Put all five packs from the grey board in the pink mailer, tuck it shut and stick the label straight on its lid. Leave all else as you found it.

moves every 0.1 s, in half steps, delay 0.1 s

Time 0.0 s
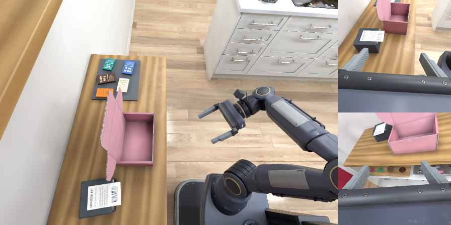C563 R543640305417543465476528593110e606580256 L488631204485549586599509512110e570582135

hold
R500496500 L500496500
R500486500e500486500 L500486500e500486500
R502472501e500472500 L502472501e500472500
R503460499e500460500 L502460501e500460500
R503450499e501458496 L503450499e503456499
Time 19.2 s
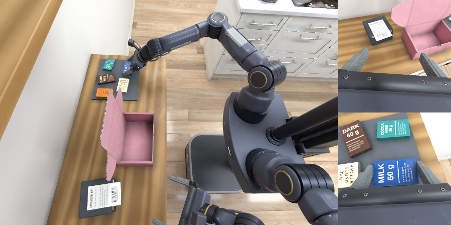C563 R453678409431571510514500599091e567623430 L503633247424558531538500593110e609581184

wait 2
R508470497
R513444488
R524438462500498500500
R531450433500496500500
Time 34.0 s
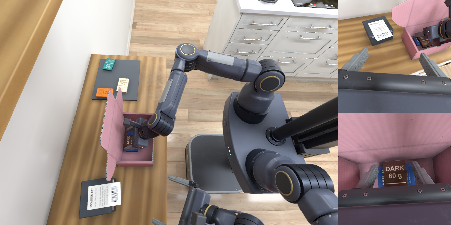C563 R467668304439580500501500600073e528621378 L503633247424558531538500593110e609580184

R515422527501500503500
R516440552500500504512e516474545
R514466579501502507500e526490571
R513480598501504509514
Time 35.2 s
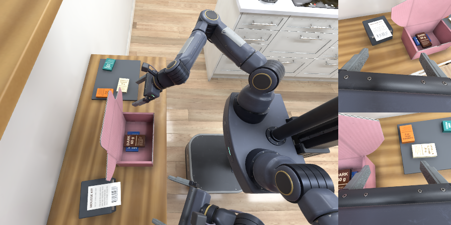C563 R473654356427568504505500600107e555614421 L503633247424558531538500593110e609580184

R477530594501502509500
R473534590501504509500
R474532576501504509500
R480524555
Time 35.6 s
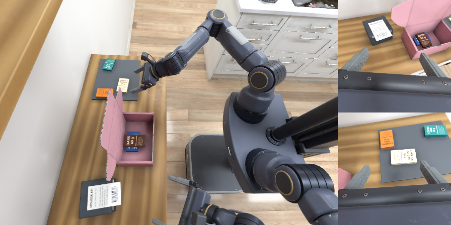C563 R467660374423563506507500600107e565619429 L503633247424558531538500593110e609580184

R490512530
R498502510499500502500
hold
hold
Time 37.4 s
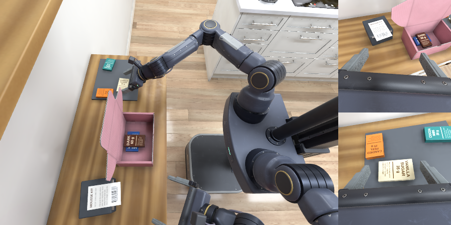C563 R451675379422562506508500600107e557630423 L503633247424558531538500593110e609580184

R496518500
R500504500
hold
R502498501500500500469
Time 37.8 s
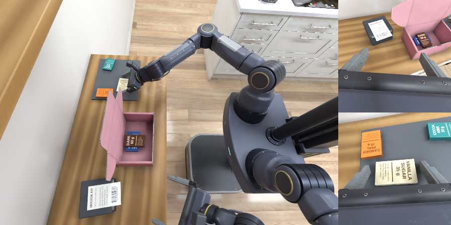C563 R449678379422562506508500600107e557632423 L503633247424558531538500593110e609580184

hold
hold
hold
hold
hold
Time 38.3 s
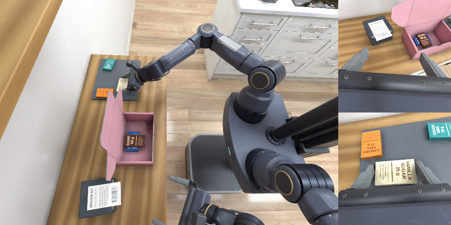C563 R449678379422562506508500600084e557632423 L503633247424558531538500593110e609580184

hold
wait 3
R510468497e501486503
R519440490e509470510
R538430474500498500500e509460510
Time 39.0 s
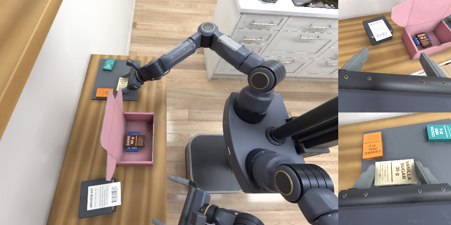C563 R451673378422562506508500600084e558629424 L503633247424558531538500593110e609580184

R556438456e513464512
R569446441500496500500e509468506
R573448430500496500500e500472500
R565456423501496498500
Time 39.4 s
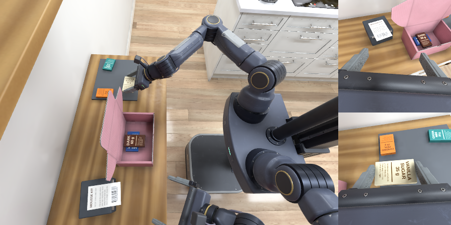C563 R464661367422562504505500600084e559622425 L503633247424558531538500593110e609580184

R555462416501496498500
R538472410500496496500
R524480402500498494500
R511488392500498494500e429490429
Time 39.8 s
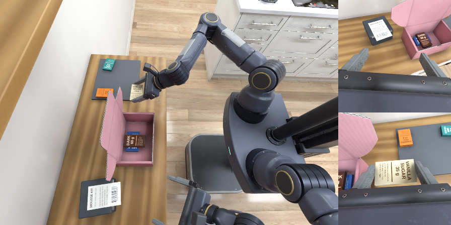C563 R472655348423564502503500600084e551616418 L503633247424558531538500593110e609580184

R500494388499498491500e426502417
R493496387499498491500e429500407
R492496385499498491500e435500403
R492500385499498491500
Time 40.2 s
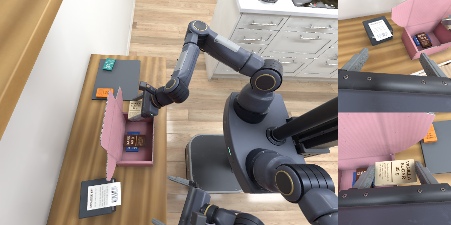C563 R471654325428569501501500600084e536616399 L503633247424558531538500593110e609580184

R492496389499498491500
R494498407500498494500
R496496429500498496500
R499498465
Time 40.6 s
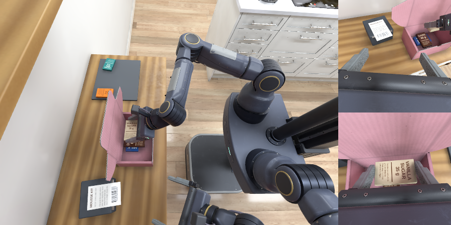C563 R469654305431573501500500600084e529615381 L503633247424558531538500593110e609580184

hold
hold
hold
hold
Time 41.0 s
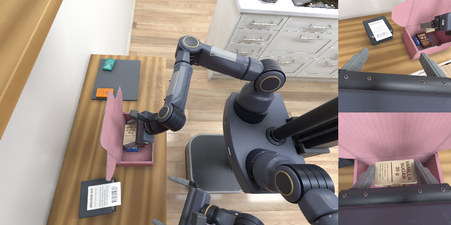C563 R469654303432573500500500600084e528615379 L503633247424558531538500593110e609580184

hold
hold
R502498505
hold
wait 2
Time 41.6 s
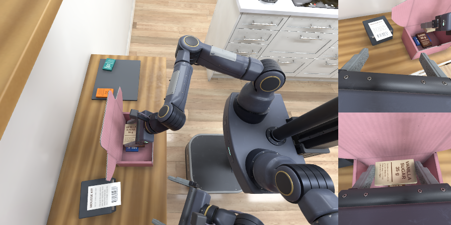C563 R469654304432573500500500600084e528615380 L503633247424558531538500593110e609580184

R499524502500500496500e498520499
R497550501499500491500e496534494
R495562502500500489500
R497558501500500489500
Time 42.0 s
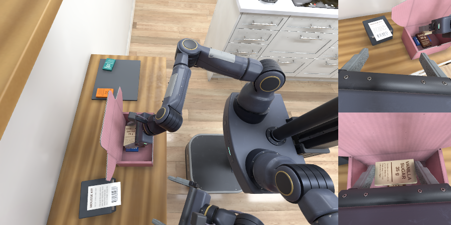C563 R468663304435576500500500600084e528620379 L503633247424558531538500593110e609580184

R499550502
R499542502500500496500
R501532503
R502524501499500497519
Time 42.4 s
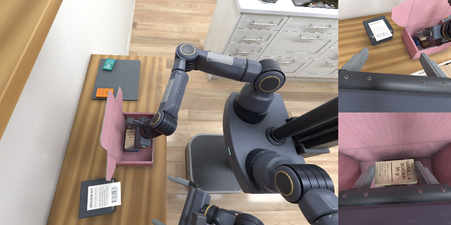C563 R468672304439579500500500600084e528624378 L503633247424558531538500593110e609580184

R504514501
hold
hold
R501506503
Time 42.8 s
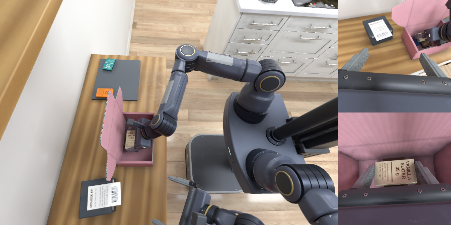C563 R468674304439579500500500600099e528625378 L503633247424558531538500593110e609580184

hold
hold
hold
hold
R506474502
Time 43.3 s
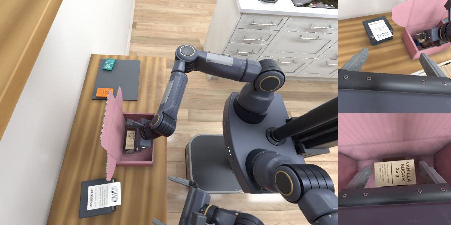C563 R468674304439579500500500600103e528625378 L503633247424558531538500593110e609580184

R510450502e501478503
R514426508e503470510
R516422519501500503495
R516432547500500504500
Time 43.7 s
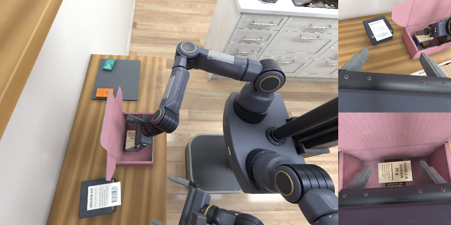C563 R470661305438579500500500600103e528619380 L503633247424558531538500593110e609580184

R512458572500500506489
R510476594499500508500
R509488601500500511495e544502591
R508490609500500511500e553506594
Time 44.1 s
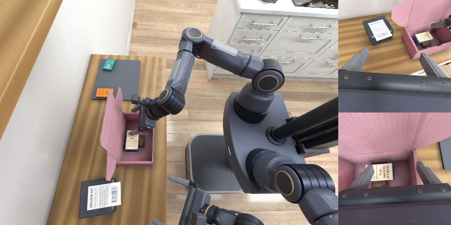C563 R472655323434575500500500600087e535616397 L503633247424558531538500593110e609580184

R507490606500500511494e559504590
R507490606500500511500e567496587
R507492606500500511495e570502579
R504494603501500509500e572506574
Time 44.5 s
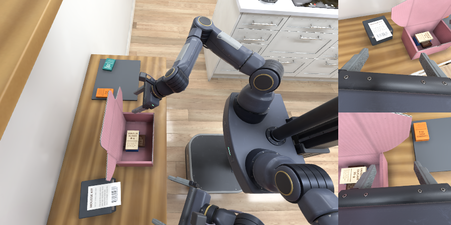C563 R473653345428570500500500600076e549616415 L503633247424558531538500593110e609580184

R495496599500500511500e568512562
R477504585500502511500
R457512569500500511500
R435522554500500511500
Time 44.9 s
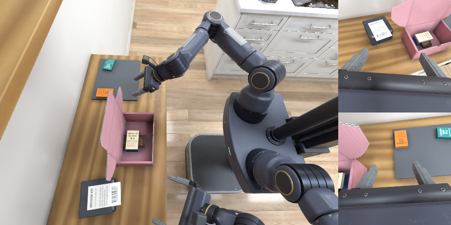C563 R468654362424564500500500600076e560619425 L503633247424558531538500593110e609580184

R418530543502500512497
R409532524501500513500e470544477
R413532508499500513500e461548467
R425528494499500513497e462544465
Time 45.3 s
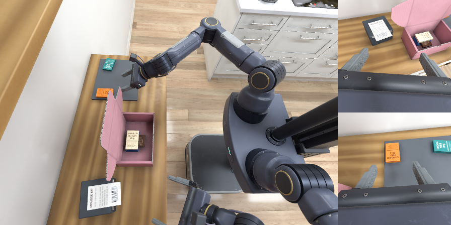C563 R450661369419558500500500600076e555627422 L503633247424558531538500593110e609580184

R443518486501500509500e466530467
R471510486e478518478
R490500492e489506489
R501498498499500502500e500498500
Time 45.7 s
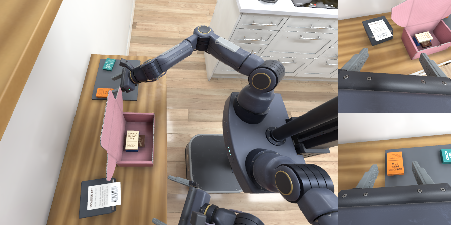C563 R442664367417555500500500600073e551631418 L503633247424558531538500593110e609580184

hold
hold
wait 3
R503496499
hold
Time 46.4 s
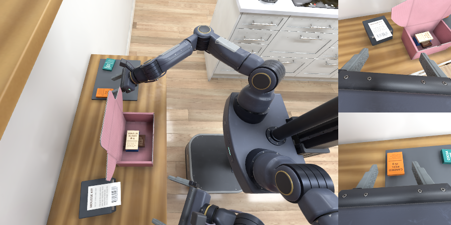C563 R442664367416555500500500600073e551631418 L503633247424558531538500593110e609580184

hold
hold
R485508500
R466520499
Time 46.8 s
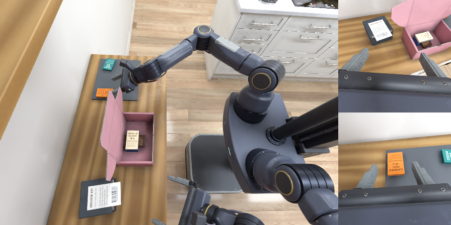C563 R442663366416555500500500600073e550631417 L503633247424558531538500593110e609580184

R446532500
R437538501
R444540501
R457538500
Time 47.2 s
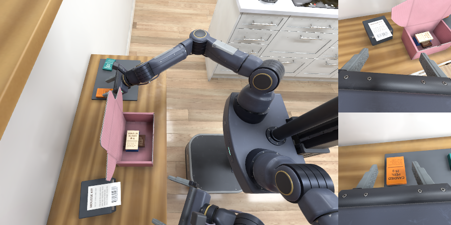C563 R430671366416555500500500600073e544634409 L503633247424558531538500593110e609580184

R473534502e486526475
R485528500
R493518501
hold
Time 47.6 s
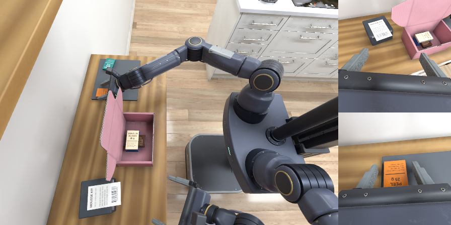C563 R425678366416555500500500600073e542638405 L503633247424558531538500593110e609580184

hold
R504498501500500500468
hold
R502498501
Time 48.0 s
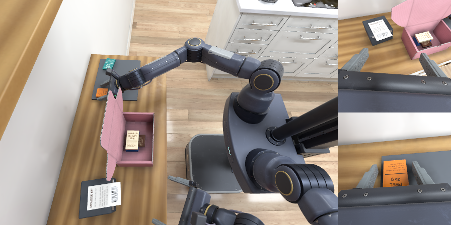C563 R425678366416555500500500600071e542638405 L503633247424558531538500593110e609580184

hold
hold
hold
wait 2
R510470502
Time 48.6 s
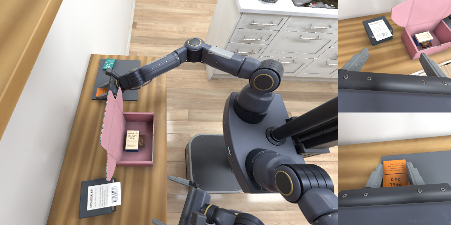C563 R425678366416555500500500600049e542638405 L503633247424558531538500593110e609580184

R521442502
R547434506
R572448509e541478553
R590456512
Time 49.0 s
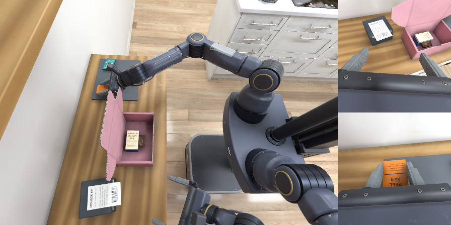C563 R431668367416555500500500600049e546632413 L503633247424558531538500593110e609580184

R600460510
R604462503 L502498501
R604464492500500500500e553486545
R600468477
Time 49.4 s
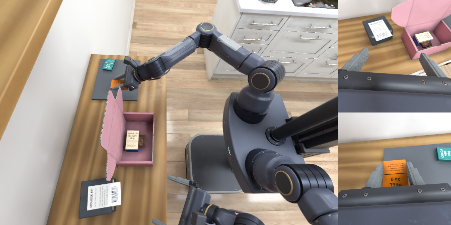C563 R451660368416554500500500600049e558628424 L503633247424558531538500593110e609580184

R595470462
R577476447501500498500
R556482430
R529488412500500496500
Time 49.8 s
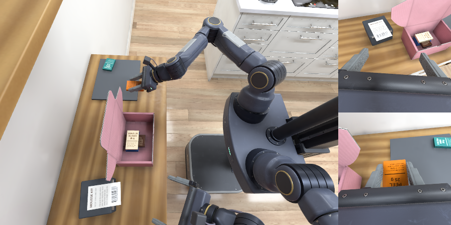C563 R469654360416555500500500600049e559625425 L503633247424558531538500593110e609580184

R508494398499500493500e425498435
R496498391500500494500e416500419
R492498389500500494500e420500410
R492496389500500494500e427498406
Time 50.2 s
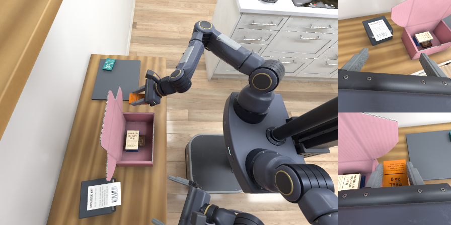C563 R470654339419558500500500600049e543624410 L503633247424558531538500593110e609580184

R492496389499500493500e434496401
R492500389500500494500e442496397
R493500394500500494500e452496399
R494498412500500496500e465496415
